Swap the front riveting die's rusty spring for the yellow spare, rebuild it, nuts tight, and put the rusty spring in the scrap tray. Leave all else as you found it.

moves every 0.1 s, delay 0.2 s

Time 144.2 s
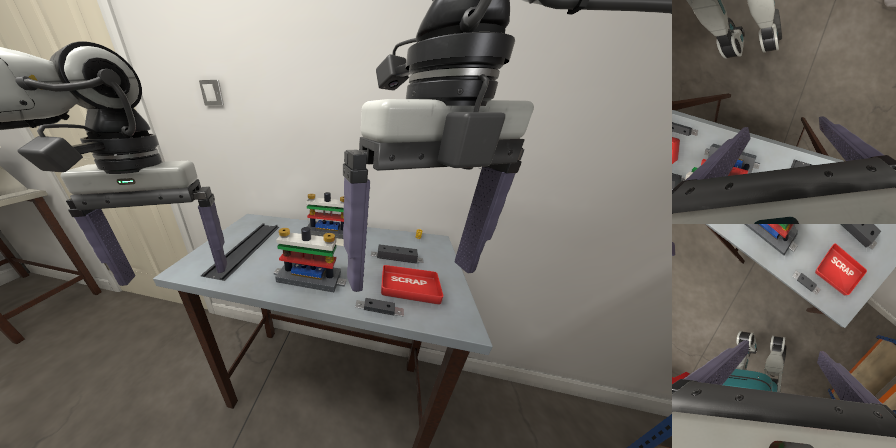C527 R525542303500600500597500522128e596489283 L438560324500600500402500478128e400504260

hold
L500498500
L500492500
L500487500
L500486500
L500490500
L500495500
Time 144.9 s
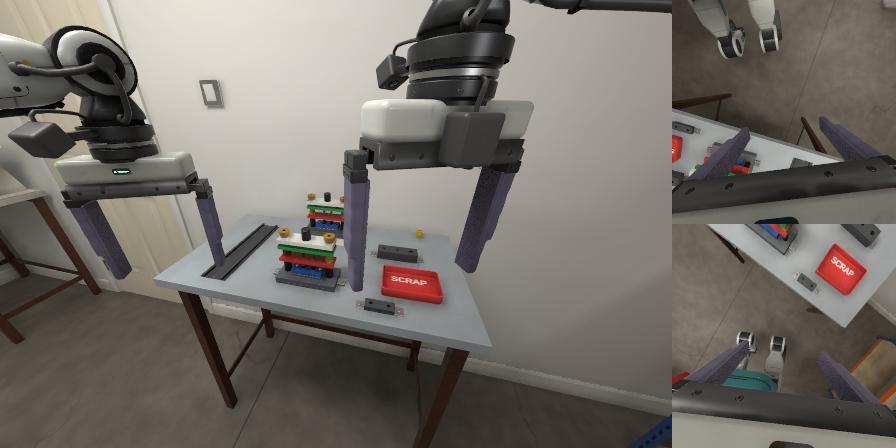C527 R525542303500600500597500522128e596489283 L438555324500600500403500478128e401503260

hold
hold
hold
B507500493
B520500480
L501501502 B536499465
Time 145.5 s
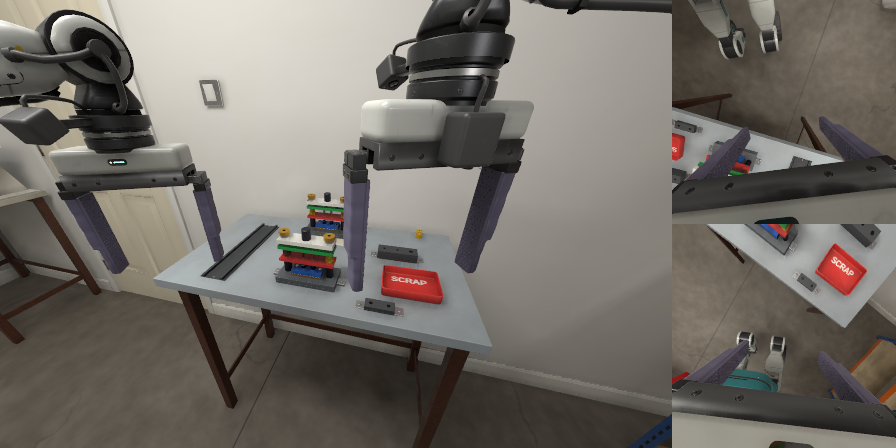C527 R525542303500600500597500522128e596489283 L438554324500600500403500478128e402502262

L501502503 B548498454
R501501502 B553497448
L501500501 B552497449
B545498455
B533499467
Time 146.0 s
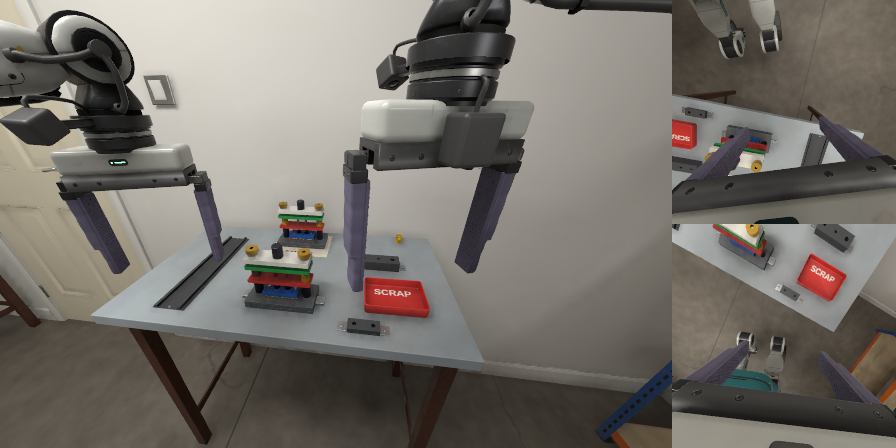C527 R526542303500600500597500522128e597489283 L438554324500600500403500478128e403502265

B517500483
L499499497 B509500500
B515500514
R499500500 B531501527
R498502504 L498502503 B545502536
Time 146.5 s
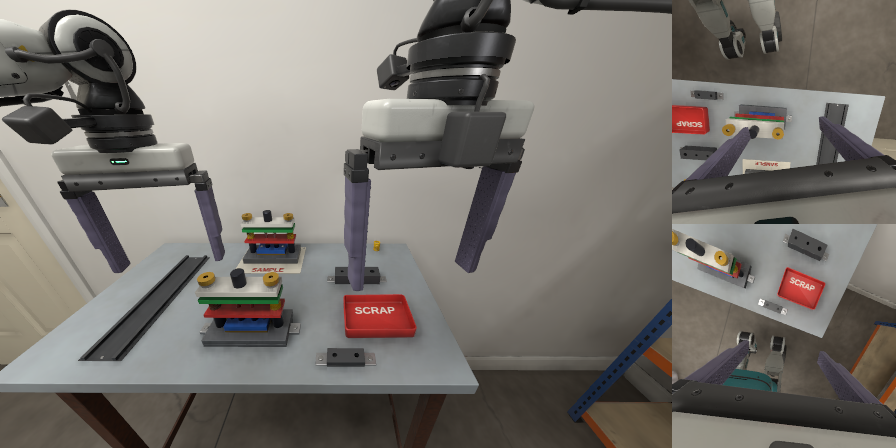C527 R525542304500600500597500522128e595489285 L438554324500600500402500478128e401503261

B553502541
B553502542
B547501537
B535501528
B519500515
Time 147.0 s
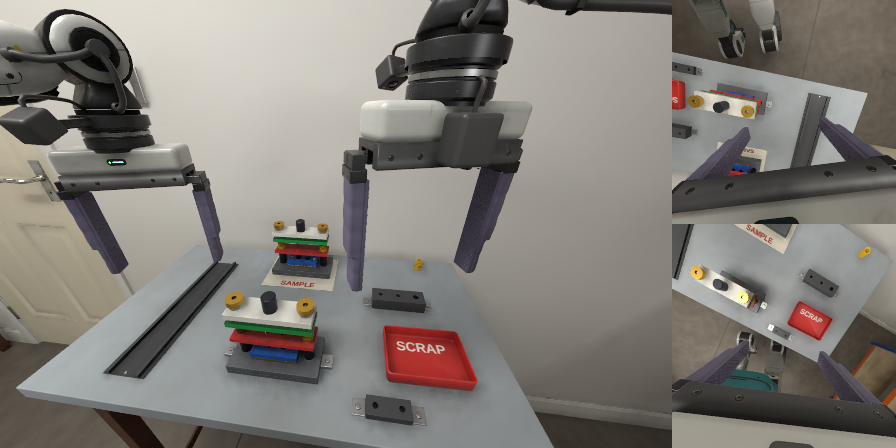C527 R525542304500600500597500522128e595489286 L438554324500600500403500478128e401502261

R501499497 L502499498
hold
R501499499
hold
hold
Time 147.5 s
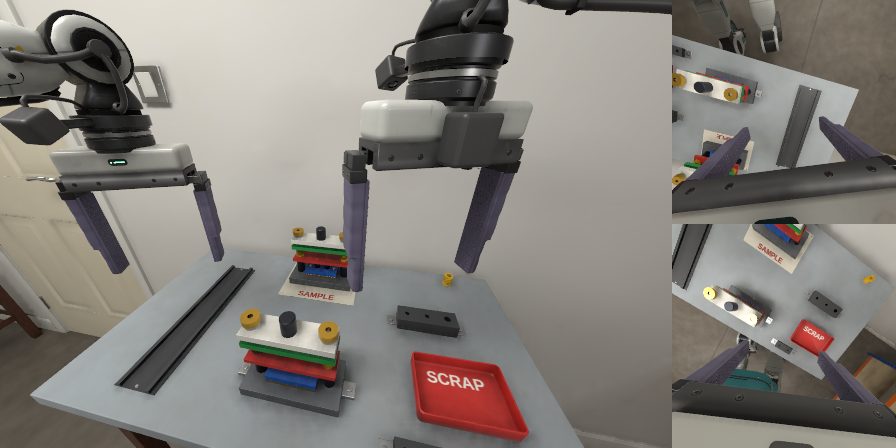C527 R525542303500600500597500522128e596489283 L438554324500600500402500478128e402503261

hold
L510500496500506500460
L520501493500513500460
L527502491500517500460
L531503489500519500500
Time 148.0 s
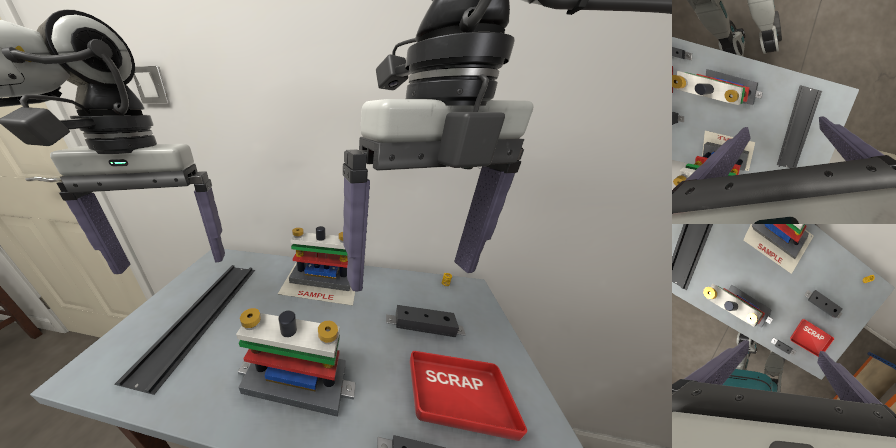C527 R525542304500600500597500522128e596489283 L441554323500600500401500484128e403502261

L532505488500520500500
L532507489500521500460
L532509489499521500460e510500507
L531512489499521499460e509501507
L528516490500520499460
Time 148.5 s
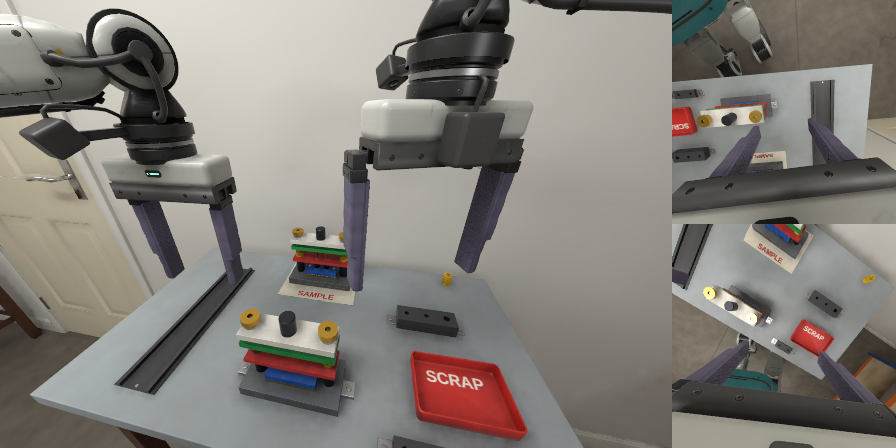C527 R525542304500600500597500522128e596489283 L457557318499600500402499521088e407502264

L523521492500519500475
L515526495500516500500
L506528498500511500500
L501523499
L500516500500501499460
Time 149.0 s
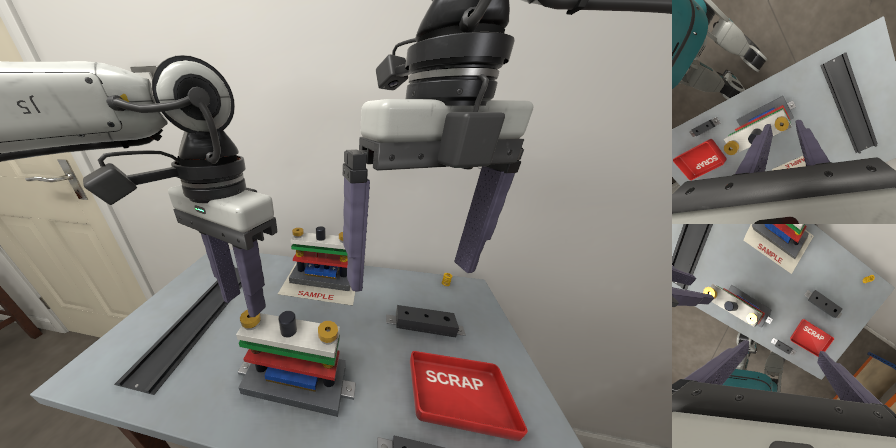C527 R525542303500600500597500522128e596489283 L469568313499600500415499553044e409507269

L500508500500500499460
L499503501500500500473
hold
hold
hold
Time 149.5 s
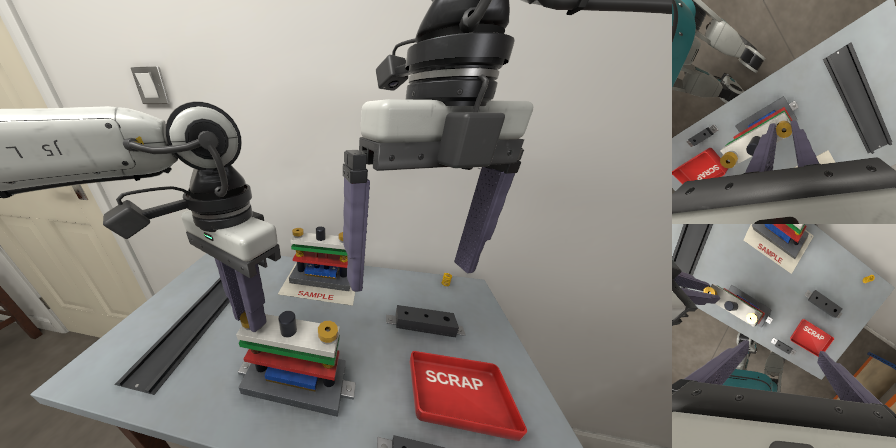C527 R525542304500600500597500522128e596489283 L470573313500600500417500555027e408509270

L499503501500476500500e502493497
L499503501500452500500
L499503501500442500500
L499503501500441500500e505487494
L499503501500441500500
L499503501500441500500e507486494
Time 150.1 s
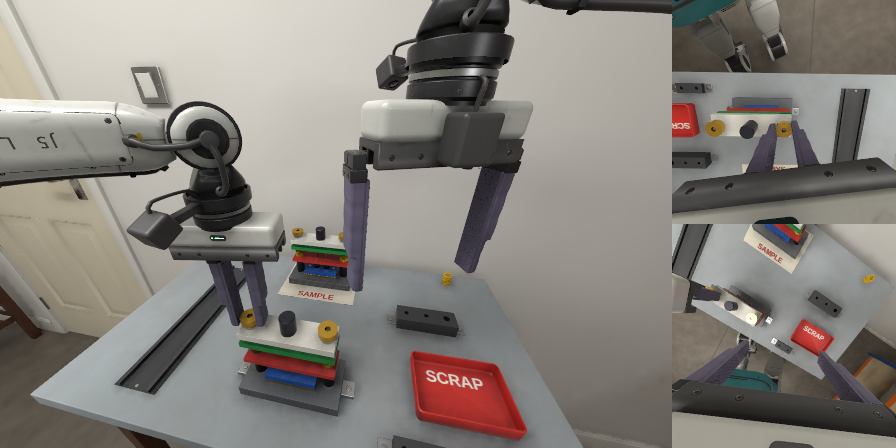C527 R525542304500600500597500522128e596489283 L470573313500600500402500481027e410503267

L499503501500441500500
L499503502500441500500e508485493
L499503502500441500500
L499503502500441500500
L499503502500441500500e511485492
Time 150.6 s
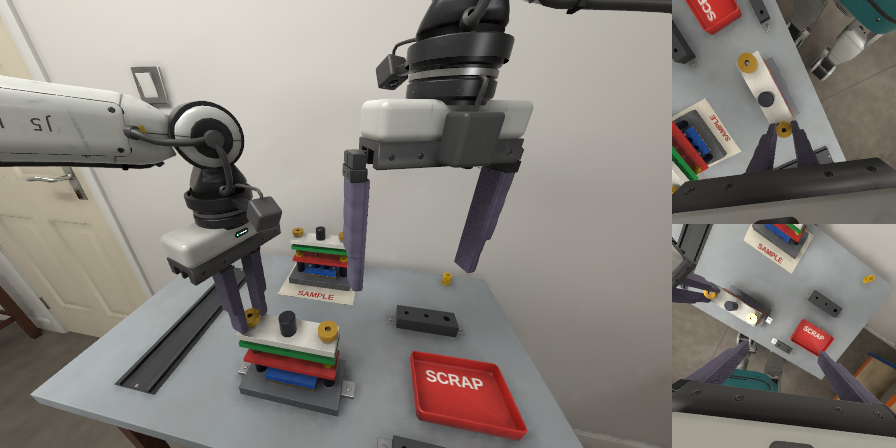C527 R525542304500600500597500522128e596489283 L470573313500600500470500404027e414496264

L499503502500442500500
L499503502500442500500e514484491
L499503502500441500500
L499503502500441500500
L499503502500441500500e510492495
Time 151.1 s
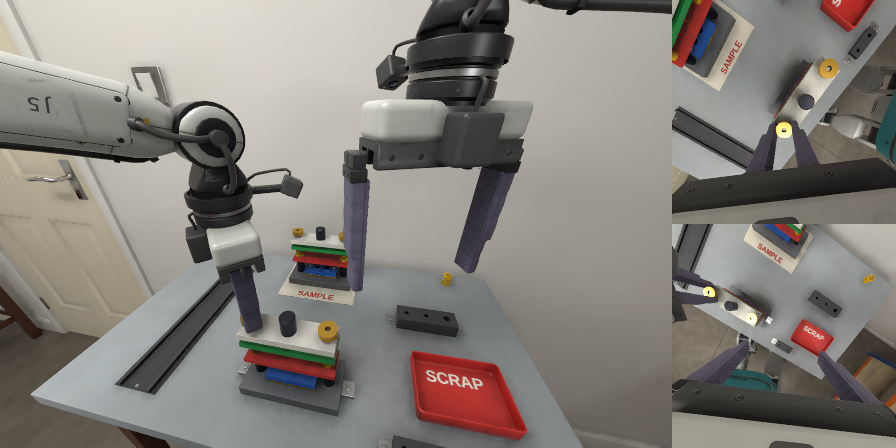C527 R525542304500600500597500522128e596489283 L470573313500600500577500437027e421488259

L499503502500441500500e504498499
L499503502500441500500e499502502
L499503502500442500500e500501501
L499503502500442500500e501500501
L499503502500441500500e500500501
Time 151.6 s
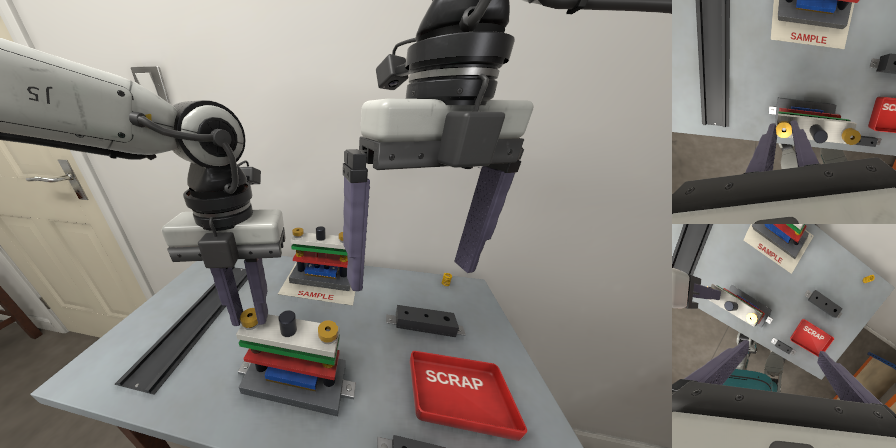C527 R525542304500600500597500522128e596489283 L470573313500600500596500528027e423485258

L499503502500441500500e499501501
L499503501500441500500e500501501
L499503501500441500500e499501501
L499503501500442500500e503498499
L499503501500446500513
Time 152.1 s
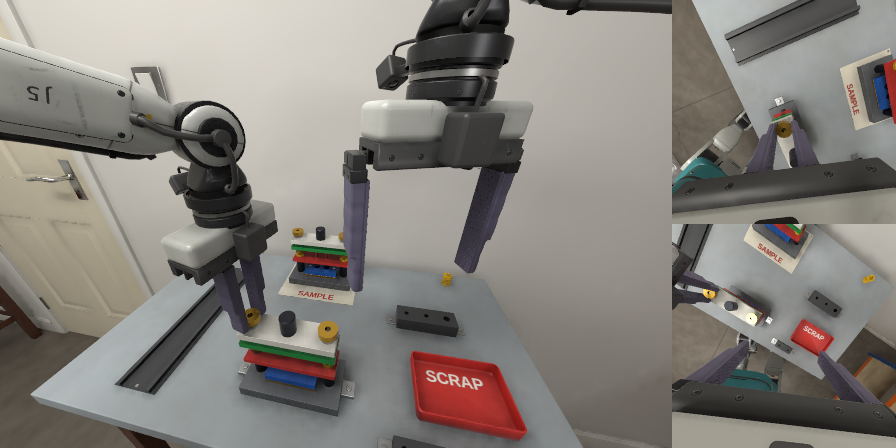C527 R525542304500600500597500522128e596489283 L470573313500600500520500598027e423485258

L499503502500465500500
hold
L499503502500497500500
hold
hold
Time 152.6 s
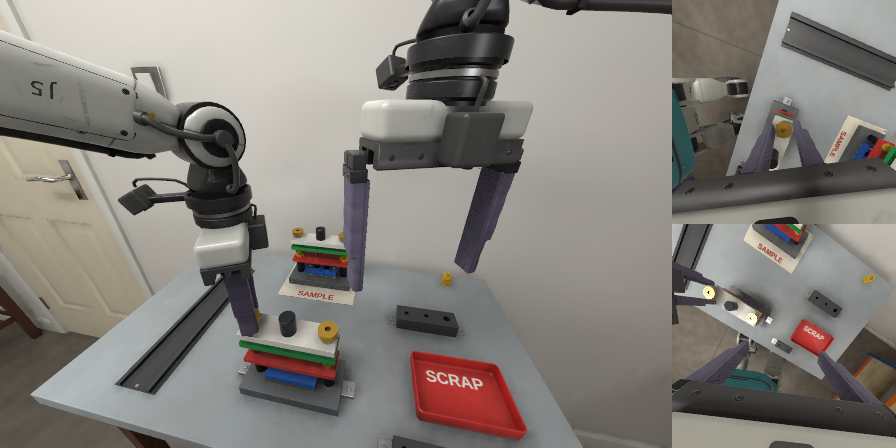C527 R525542303500600500597500522128e596489283 L469573313500600500469500595040e426483256

hold
hold
L500500500500523500500
L500500499500547500500
L500500500500556500500
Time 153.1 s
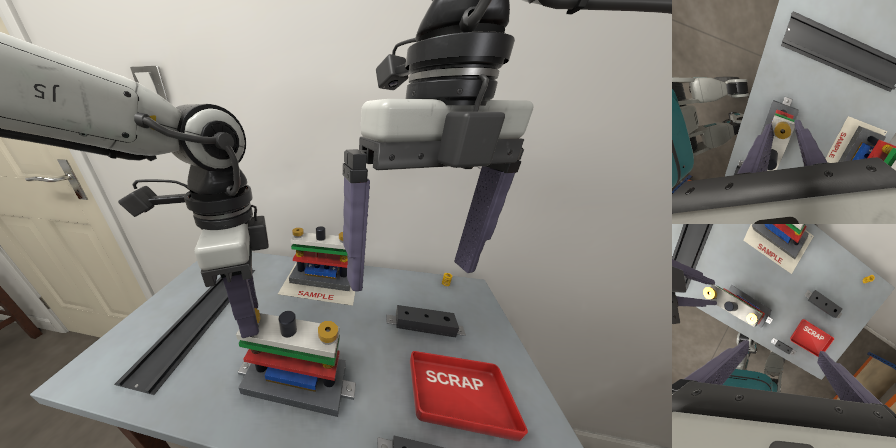C527 R525542304500600500597500522128e596489283 L469573313500600500481500598040e425484257

L500500500500556500500
L500500500500556500500
L500500500500556500500
L500500500500556500500e490513507
L501501500500556500500
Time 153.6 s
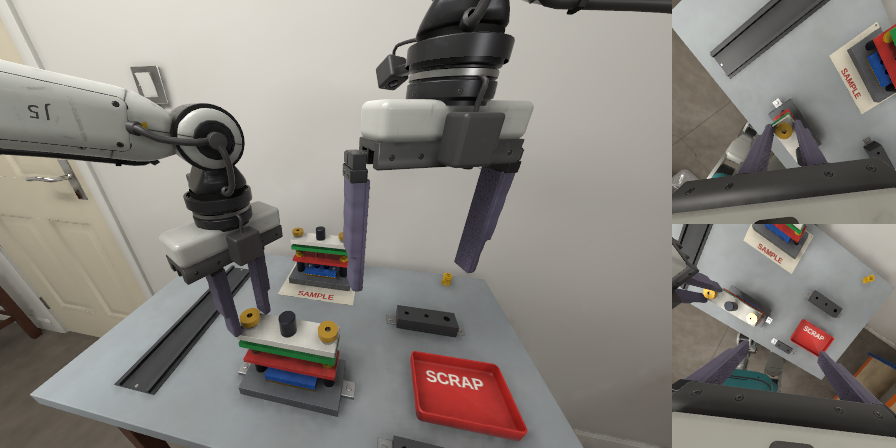C527 R525542303500600500597500522128e596489283 L469573313500600500576500565040e416493262

L501501499500556500500
L500500500500556500500
L500500500500557500500e494513506
L500500500500556500500
L500500500500556500500
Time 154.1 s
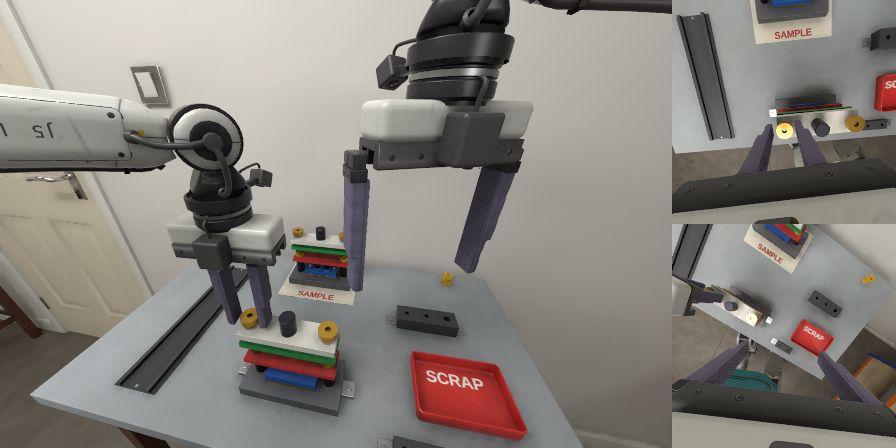C527 R525542304500600500597500522128e596489283 L470573313500600500594500465040e411500266

L500500499499556500500
L500501499499556500500e497511506
L500500500500556500500
L500500500500556500500
L500500500500557500500
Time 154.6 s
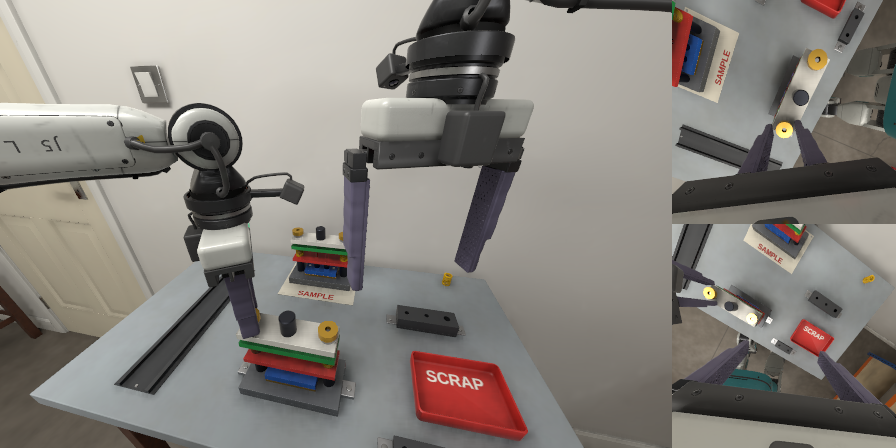C527 R525542303500600500597500522128e596489283 L470573313500600500516500401040e409507269

L501500500500557500500e498510504
L501500500500556500500
L500501500500556500500
L500501500500556500500
L500500500500556500500e499508503
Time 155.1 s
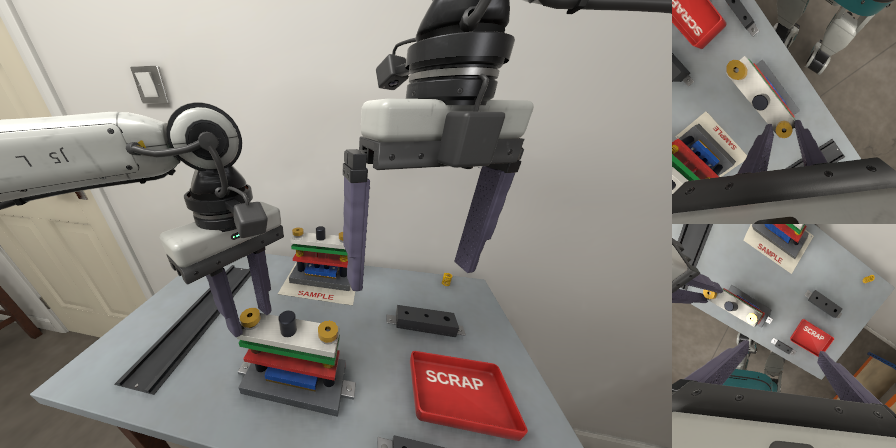C527 R525542304500600500597500522128e596489283 L470573313500600500422500438040e407514272

L500500500500556500500
L500500500500556500500
L500500500500553500460
L501500500500533501500
L501500499500512501500
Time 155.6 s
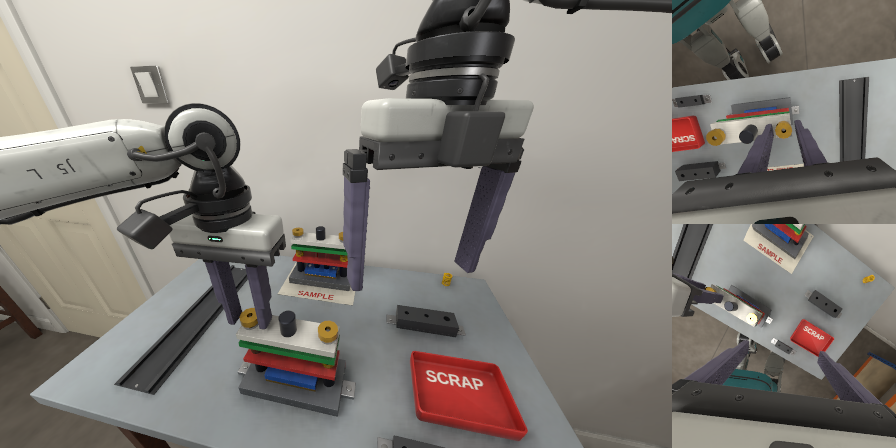C527 R525542304500600500597500522128e596489283 L470573313501600500406501535040e407520274

L500500500
hold
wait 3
L500500500500476500500e499493497
L500500500500453500500
L500500500500444500500
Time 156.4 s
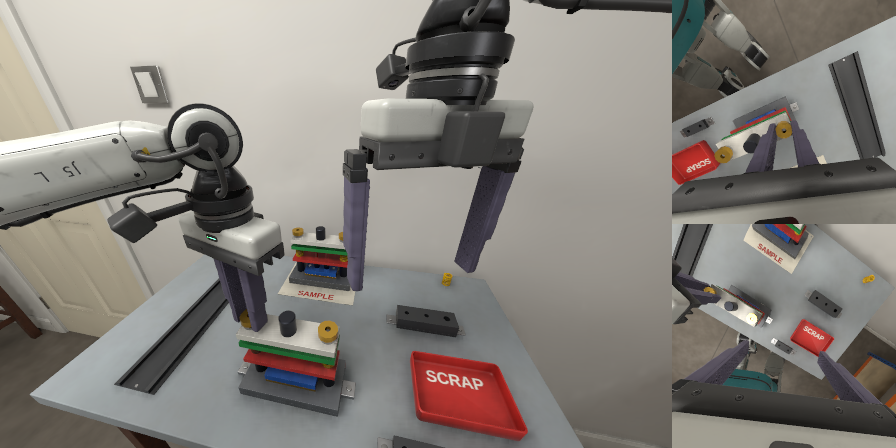C527 R525542303500600500597500522128e596489283 L470573313500600500409500541027e407519274

L500500500500444500500
L500500500501444500500e501488495
L500500500501444500500
L500500500500443500500
L500500500500443500500e502488495
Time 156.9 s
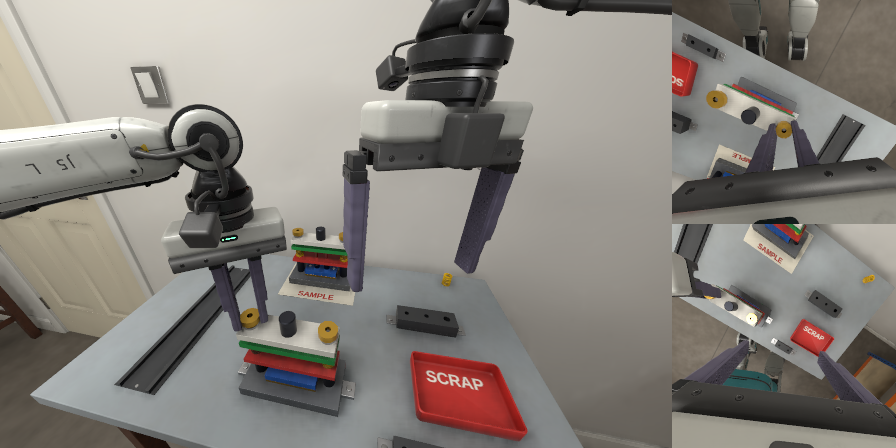C527 R525542304500600500597500522128e596489283 L470573313500600500418500442027e408513272

L500500500500444500500
L500500500500444500500
L500500500500444500500
L500500500500444500500e504486494
L500500500500443500500
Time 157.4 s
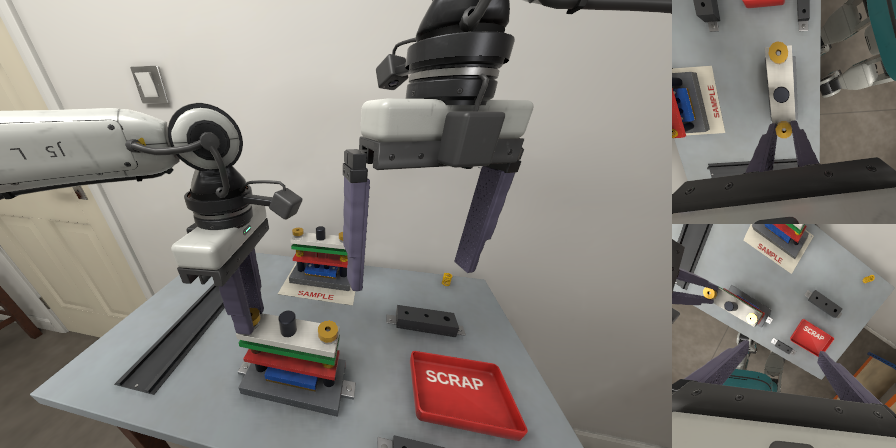C527 R525542304500600500597500522128e596489283 L470573313500600500520500402027e409508269

L500500500500443500500
L500500500500444500500
L500499500500444500500e507485493
L500499500500444500500
L500499500500444500500
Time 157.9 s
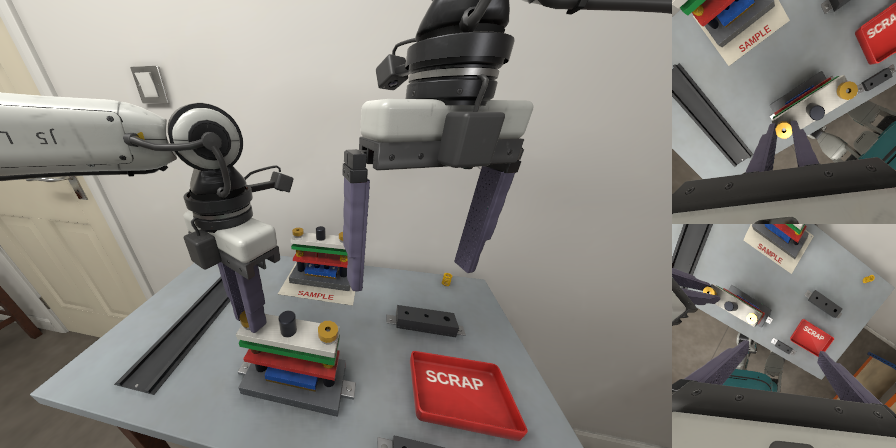C527 R525542303500600500597500522128e596489283 L470573313500600500592500460027e412500266

L500499500500443500500
L500499500500443500500e511484492
L500499500500444500500
L500499500500444500500
L500499500500444500500
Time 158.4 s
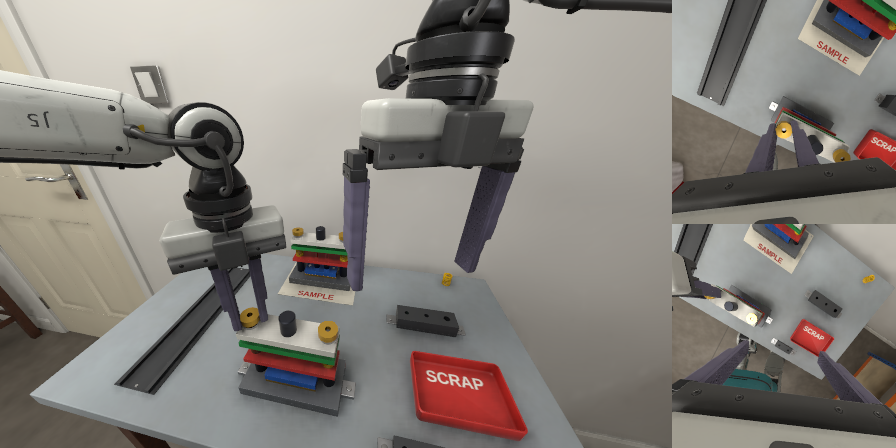C527 R525542304500600500597500522128e596489283 L470573313500600500580500560027e416492262

L500499500500444500500e516484491
L500499500500444500500
L500499500500447500513
L500499500500467500500
L500499500500488500500
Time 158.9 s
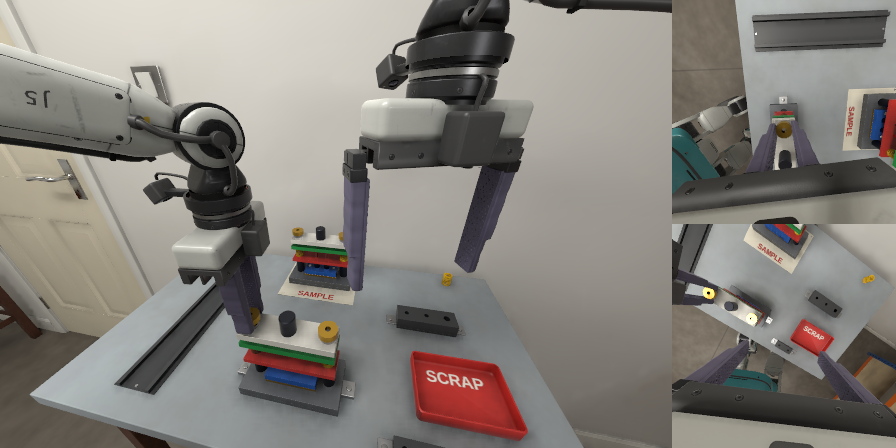C527 R525542304500600500597500522128e596489283 L470573313500600500487500599027e424484257

hold
L500500500
hold
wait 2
L500500500500524500500
L500500500500547500500
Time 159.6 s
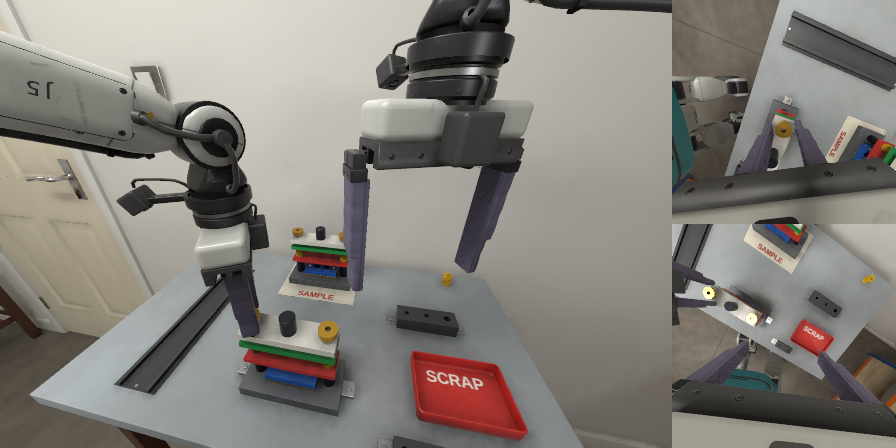C527 R525542303500600500597500522128e596489283 L470573313500600500468500595040e425484256

L499501500500556500500
L500501500500556500500
L500500500500556501500e489513508
L500500500500556500500
L500500500500556500500
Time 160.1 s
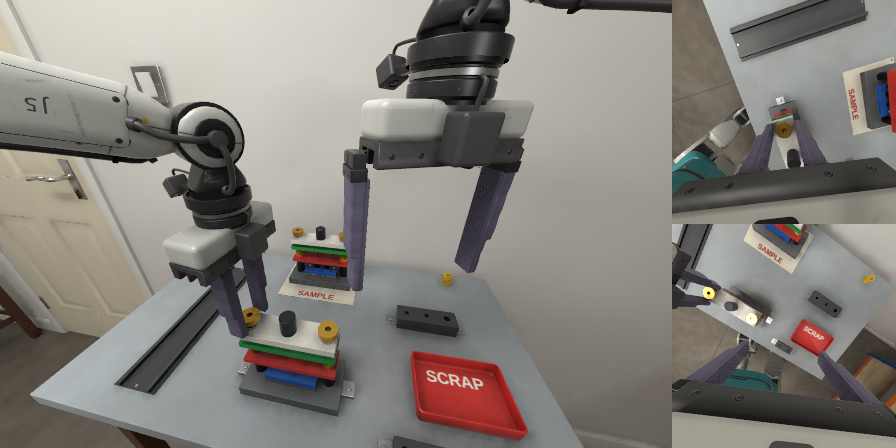C527 R525542303500600500597500522128e596489283 L470573313500600500552500585040e417491261

L499500500500556500500
L500500500500556500500e492513507
L500501500500556500500
L500500500500557500500
L500500500500556500500
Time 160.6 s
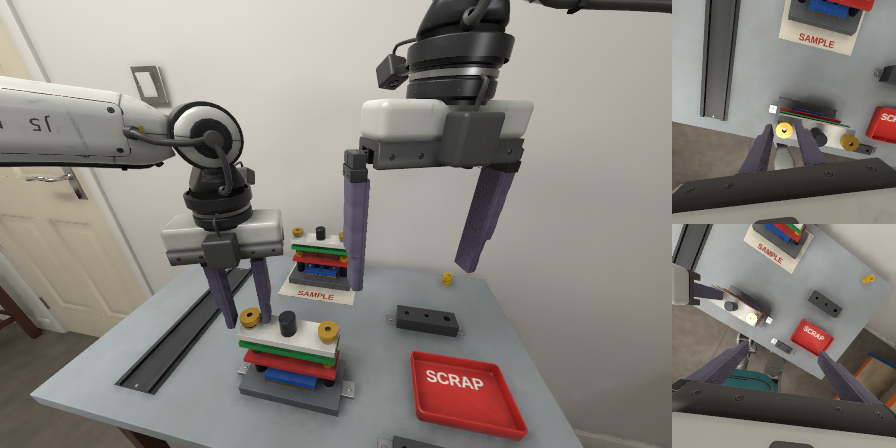C527 R525542303500600500597500522128e596489283 L470573313500600500600500497040e412499265

L500500500500556500500e496511505
L500501500500556500500
L500500500500556500500
L500500500500556500500
L500500500500556500500e498510505
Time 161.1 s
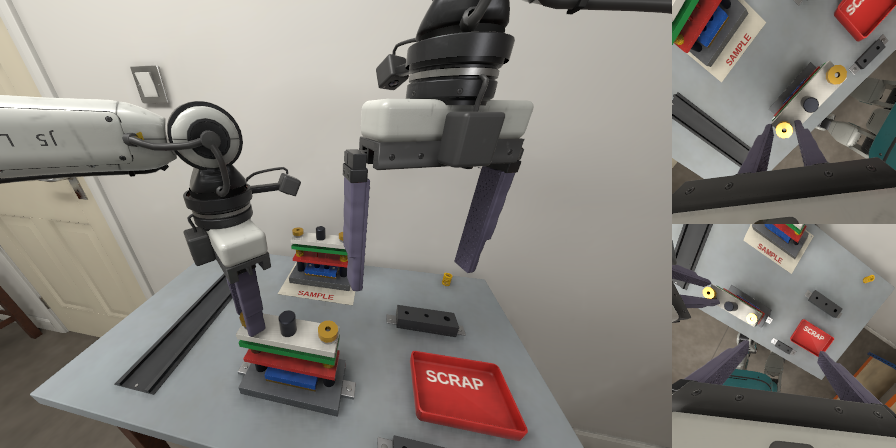C527 R525542304500600500597500522128e596489283 L470573313500600500546500411040e409507269

L500501499500557500500
L500500500500557500500
L500500500500556501500
L500500500500556501500e500509505
L501500500500556500500
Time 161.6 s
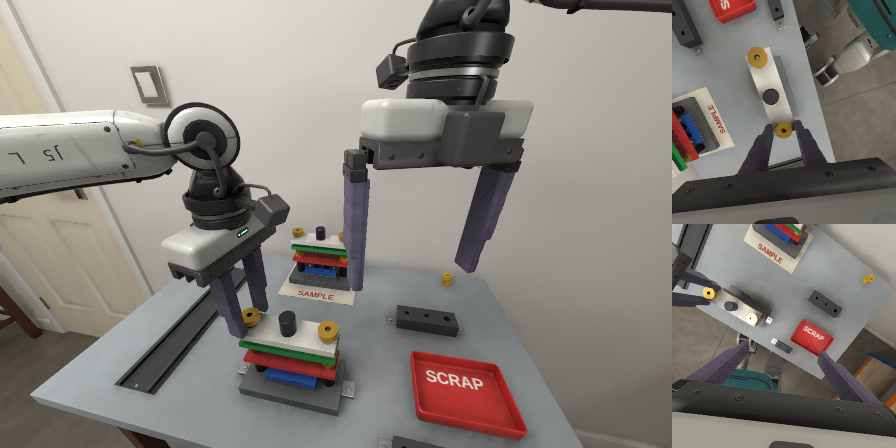C527 R525542303500600500597500522128e596489283 L470573313500600500445500416040e408513271

L500501500499556500500
L500501500500556500500e500508503
L500500500500557500500
L500499500500553500460
L500500500500533500500
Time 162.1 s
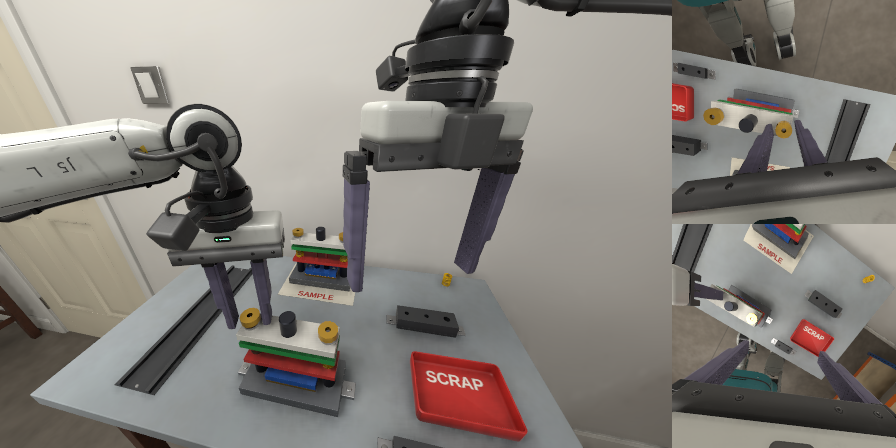C527 R525542304500600500597500522128e596489283 L470573313500600500400500506040e407518273

hold
hold
hold
hold
hold
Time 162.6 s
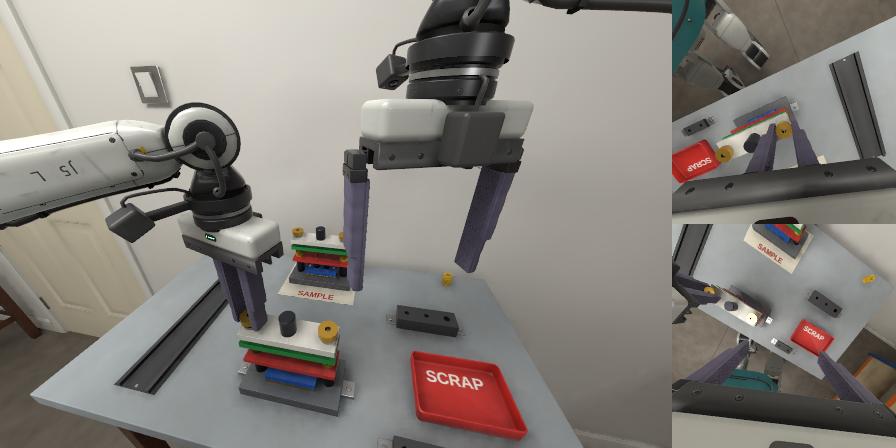C527 R525542304500600500597500522128e596489283 L470573313500600500410500545027e407520274

hold
L500500500500477501500
L500500500500453501500
L500500500500444500500e501488496
L500500500500444500500
L500500500500444500500
L500500500500444500500
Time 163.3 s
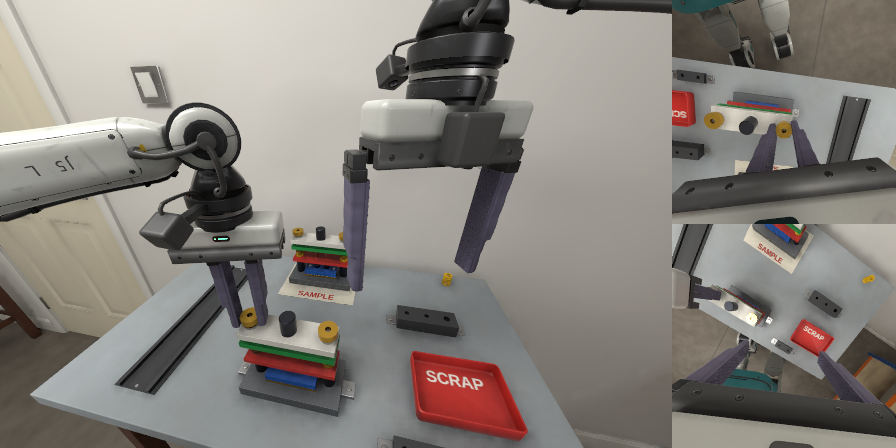C527 R525542304500600500597500522128e596489283 L470573313500600500404500470027e407516273

L500500500500444500500e502488495
L500500500500443500500
L500500500500443500500
L500500500500444500500
L500500500500444500500e504486495
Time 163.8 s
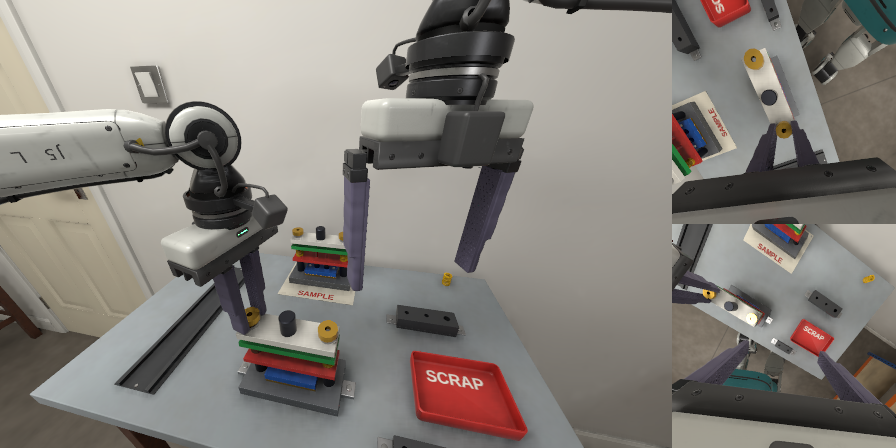C527 R525542304500600500597500522128e596489283 L470573313500600500479500402027e408510270

L500500500500444500500
L500500500500444500500
L500500500500443500500
L500500500500443500500e506485493
L500500500500444500500
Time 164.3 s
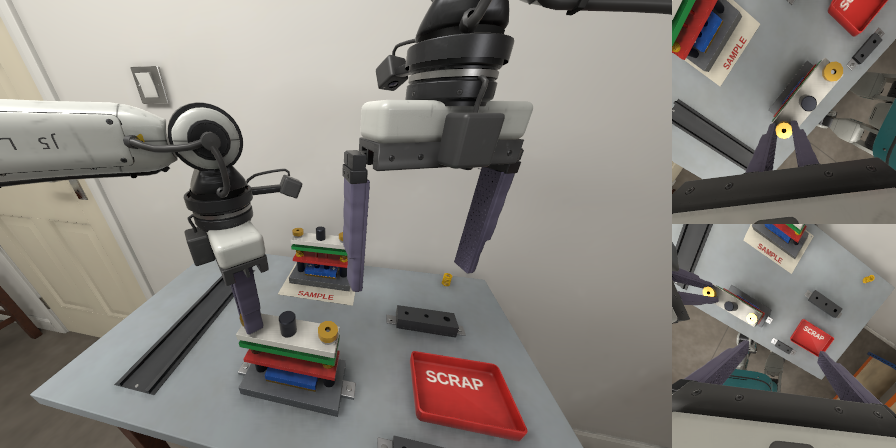C527 R525542303500600500597500522128e596489283 L470573313500600500581500442027e410504267

L500500500500444500500
L500500500500444500500
L500500500500444500500e509485492
L500500500500444500500
L500500500500443500500
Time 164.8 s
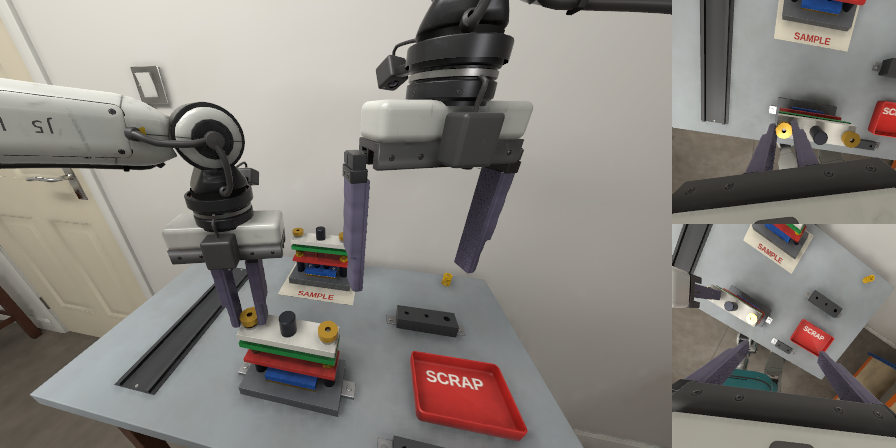C527 R525542304500600500597500522128e596489283 L470573313500600500595500532027e414496264

L500500500500443500500
L500499500500444500500e513483491
L500499500500444500500
L500499500500444500500
L500499500500448500513
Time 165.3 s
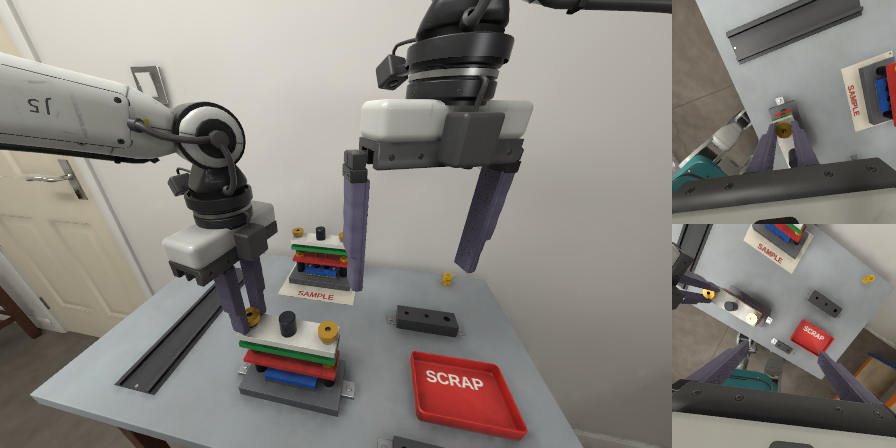C527 R525542303500600500597500522128e596489283 L470573313500600500508500600027e421488259

L500499500500467500500
hold
hold
L500500500500500500500
hold
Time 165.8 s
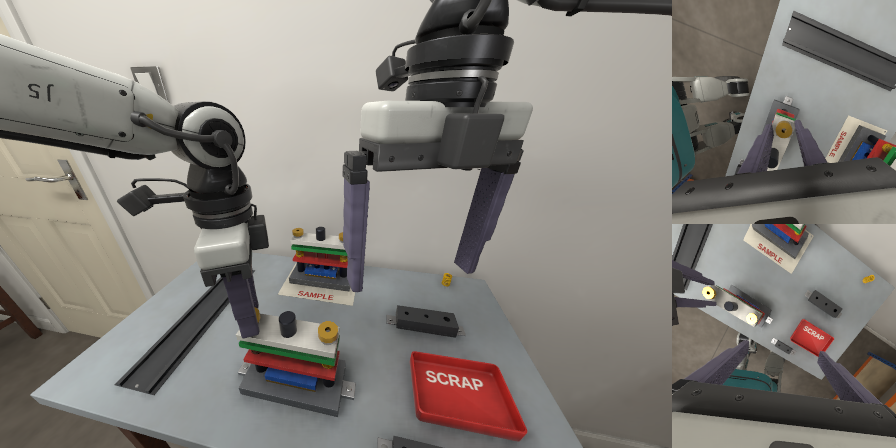C527 R525542304500600500597500522128e596489283 L470573313500600500468500595040e424484257

hold
L500500500500524500500
L500500500500548500500
L500501500500557500500
L500500500500557500500e488514508
L500500500500557500500
L500500500500557500500
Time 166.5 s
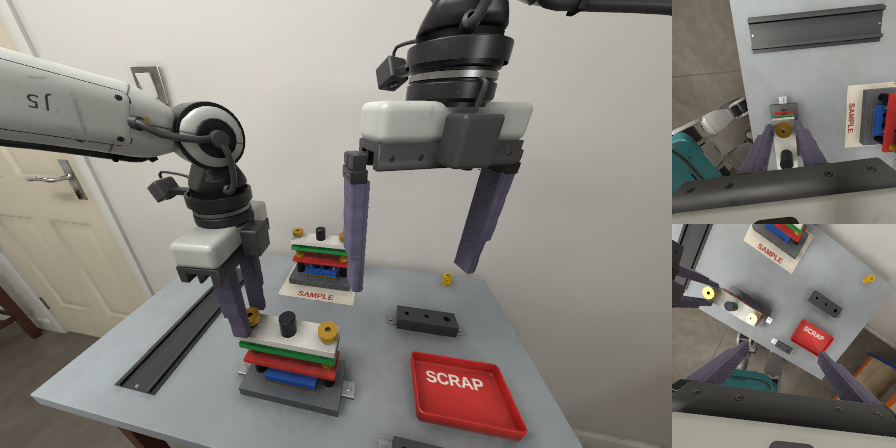C527 R525542303500600500597500522128e596489283 L470573313500600500534500594040e418490261

L500500500500557500500
L500500500500557500500
L500501500500556500500e492513506
L500501500500556500500
L500500500500557500500
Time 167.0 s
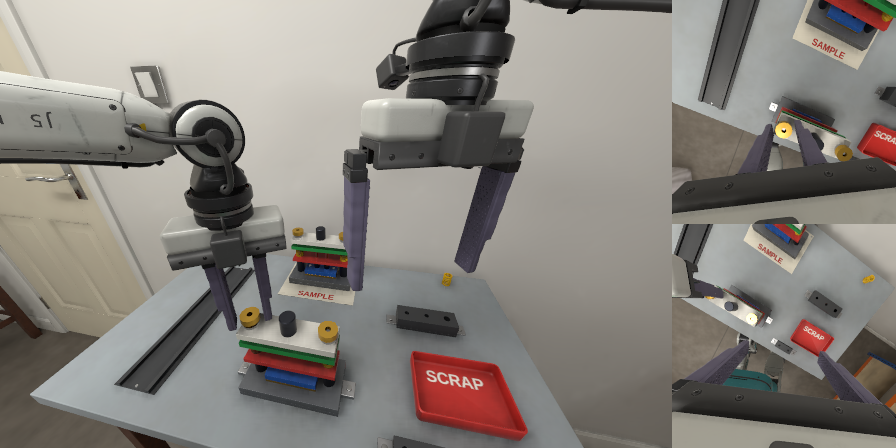C527 R525542304500600500597500522128e596489283 L470573313500600500600500505040e413498265

L500500500500557500500
L500500500500557500500e495512506
L500500500500557500500
L500500500500557500500
L500501500499557500500e497511505
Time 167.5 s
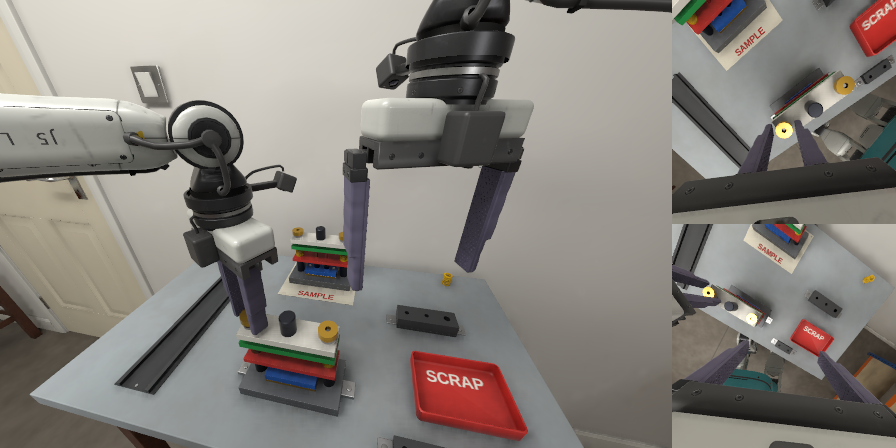C527 R525542303500600500597500522128e596489283 L470573313500600500561501421040e409506268

L500500500499557500500
L501500500500557500500
L500500500500557500500
L500500500500557500500e499510504
L500500500500557500500
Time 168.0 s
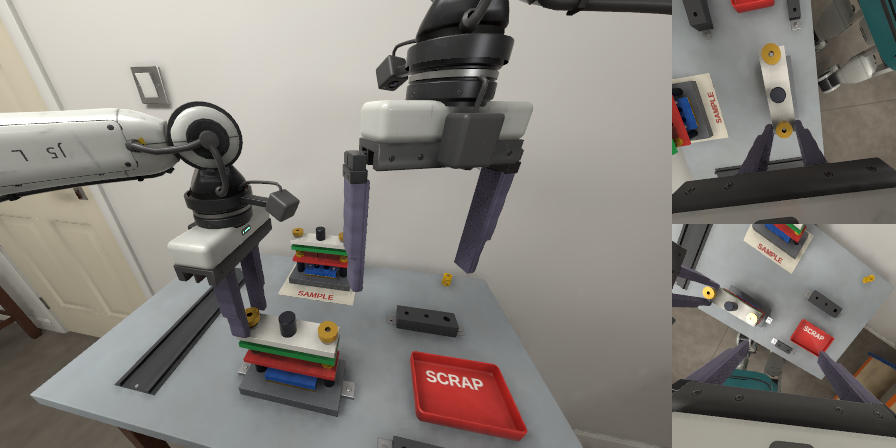C527 R525542303500600500597500522128e596489283 L470573313500600500460500409040e408513271

L500500500500553500460
L500500500500533500500
L500501500500512500500
hold
hold
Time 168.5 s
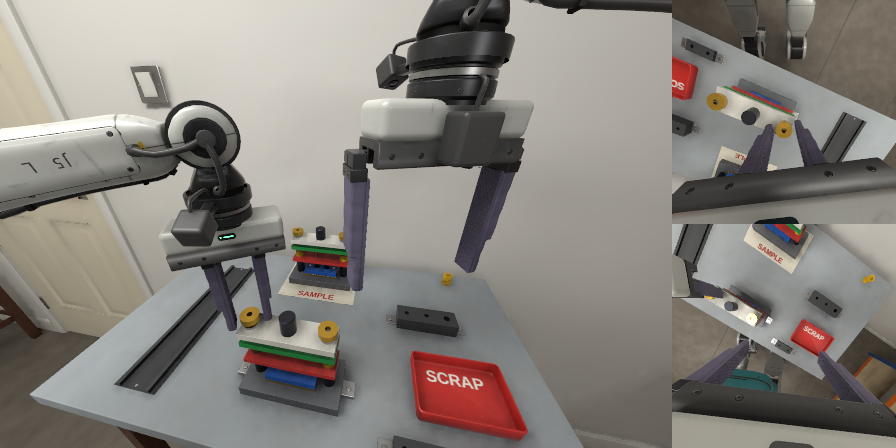C527 R525542304500600500597500522128e596489283 L470573313500600500405500468040e407516273

hold
hold
hold
L500500500500476500500e502492498
L500500500500452500500
L500500500500444500500
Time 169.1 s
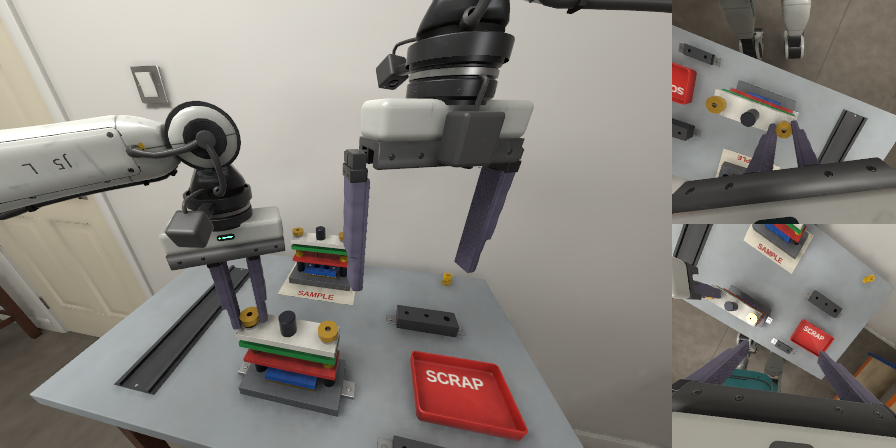C527 R525542303500600500597500522128e596489283 L470573313500600500410500456027e407515272

L500500500500443500500
L500500500500443500500e503487495
L500500500500443500500
L500500500500443500500
L500500500500443500500
